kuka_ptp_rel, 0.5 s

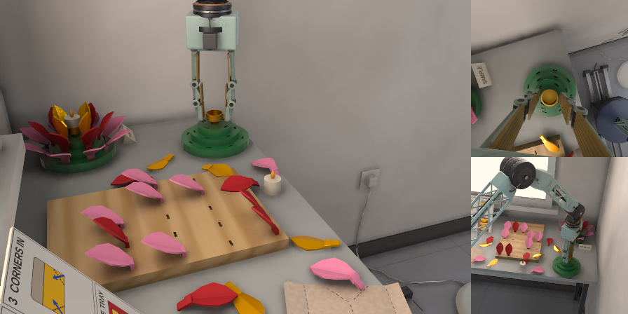R joints 9 44 91 0 45 66, 865 -131 97, 0 0 -100, -97 -26 0, 55. Torso joints 28. Base. Camera 465 843 506, 29 -84 -46, -94 -33 0

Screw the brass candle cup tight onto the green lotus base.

PTP_REL {A1 0.05, A2 0.02, A3 -0.06, A4 0.18, A5 0.09, A6 -44.98}
